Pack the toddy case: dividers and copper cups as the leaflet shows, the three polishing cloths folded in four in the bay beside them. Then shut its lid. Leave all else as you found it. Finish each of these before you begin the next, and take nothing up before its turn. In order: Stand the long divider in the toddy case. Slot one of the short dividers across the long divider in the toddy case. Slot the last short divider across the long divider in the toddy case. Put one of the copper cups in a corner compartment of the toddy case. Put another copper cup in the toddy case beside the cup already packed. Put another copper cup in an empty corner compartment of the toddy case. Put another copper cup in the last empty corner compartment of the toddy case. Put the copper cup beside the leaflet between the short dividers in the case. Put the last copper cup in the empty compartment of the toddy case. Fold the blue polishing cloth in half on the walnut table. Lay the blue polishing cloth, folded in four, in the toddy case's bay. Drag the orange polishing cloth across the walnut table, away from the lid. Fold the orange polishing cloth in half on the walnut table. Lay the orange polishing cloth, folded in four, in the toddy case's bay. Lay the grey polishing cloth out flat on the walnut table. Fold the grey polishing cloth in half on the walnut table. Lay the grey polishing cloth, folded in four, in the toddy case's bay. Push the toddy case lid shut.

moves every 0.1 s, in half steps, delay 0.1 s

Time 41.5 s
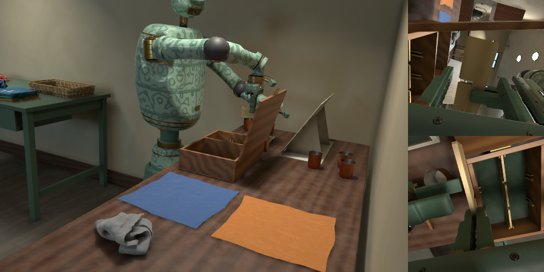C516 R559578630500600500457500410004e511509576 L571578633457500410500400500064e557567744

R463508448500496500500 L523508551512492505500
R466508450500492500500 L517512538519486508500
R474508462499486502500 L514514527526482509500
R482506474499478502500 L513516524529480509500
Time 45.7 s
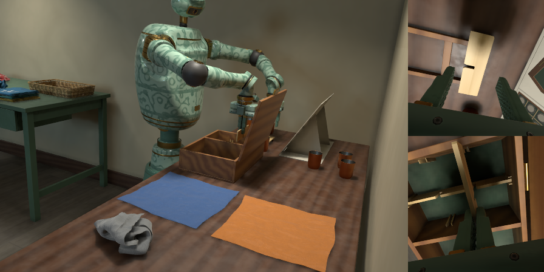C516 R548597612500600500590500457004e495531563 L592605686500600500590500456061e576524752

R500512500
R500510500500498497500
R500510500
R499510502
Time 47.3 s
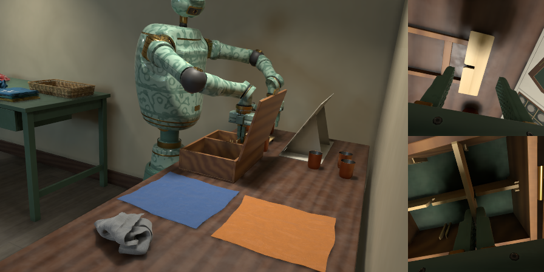C516 R548607612501600500590499457004e494537564 L592605686500600500590500456061e576524752

R500512500
R500512500
R500512500
R500510500
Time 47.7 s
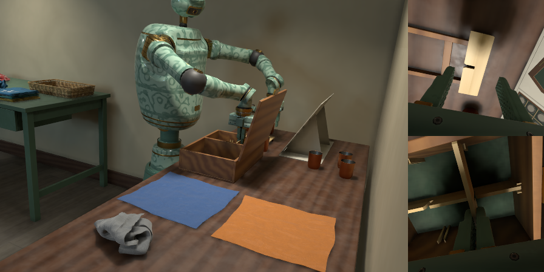C516 R548610612501600500590500457004e494539565 L592605686500600500590500456061e576524752

R500510500
R500512500
R500512500
R500512500500500500500
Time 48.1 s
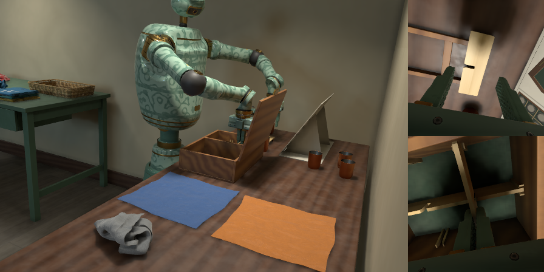C516 R548613612500600500590500457004e494540565 L592605686500600500590500456061e576524752

R500510500
R500510500
R500512500
R500512500
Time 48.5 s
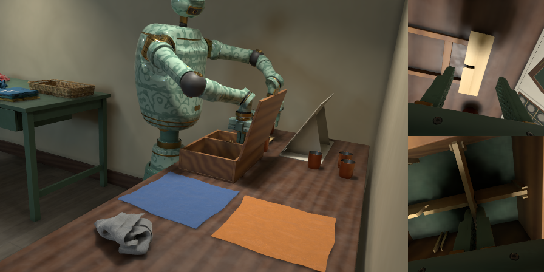C516 R548615612500600500590500457004e494542566 L592605686500600500590500456061e576524752

R500512500
R500512500
R500510500
R500508500
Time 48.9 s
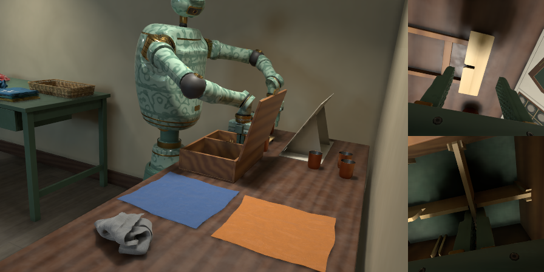C516 R548618612500600500590500457004e494543566 L592605686500600500590500456061e576524752

R500506500
R500500500
hold
hold
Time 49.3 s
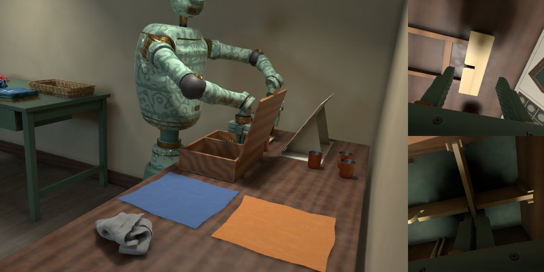C516 R548618612500600500590500457004e494543567 L592605686500600500590500456061e576524752

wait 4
R500502500
R500506500
R500508500
R500510500
